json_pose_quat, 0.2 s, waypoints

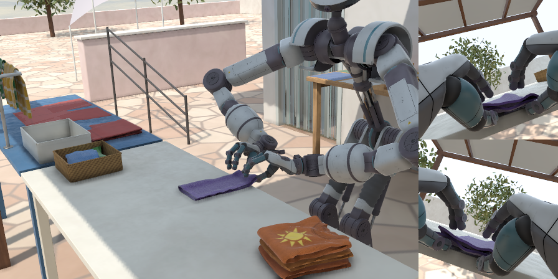R 609 -39 35, 75 40 -52, 57 0 82, 41, tips 21 20 153, 30 79 155, 6 83 154. L 603 44 34, 75 -39 -53, -58 1 -82, 29, tips 21 -32 153, 30 -82 155, 6 -82 154. Base. Camera 1618 1519 747, -47 -83 -30, -86 51 -5
{"right": {"position": [0.609, -0.039, 0.035], "rotation": [0.191, 0.545, 0.682, 0.449], "gripper": 0.041, "thumb": [0.021, 0.020, 0.153], "index": [0.030, 0.079, 0.155], "middle": [0.006, 0.083, 0.154]}, "left": {"position": [0.603, 0.044, 0.034], "rotation": [0.195, -0.547, 0.684, -0.442], "gripper": 0.029, "thumb": [0.021, -0.032, 0.153], "index": [0.030, -0.082, 0.155], "middle": [0.006, -0.082, 0.154]}, "base": [0.000, 0.000, 0.000]}

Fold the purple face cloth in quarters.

{"right": {"position": [0.607, -0.039, 0.033], "gripper": 0.036, "thumb": [0.022, 0.020, 0.153], "index": [0.030, 0.072, 0.155], "middle": [0.006, 0.078, 0.154]}, "left": {"position": [0.602, 0.044, 0.032], "rotation": [0.195, -0.547, 0.683, -0.442], "gripper": 0.019, "thumb": [0.021, -0.037, 0.153], "index": [0.030, -0.075, 0.155], "middle": [0.006, -0.077, 0.154]}}
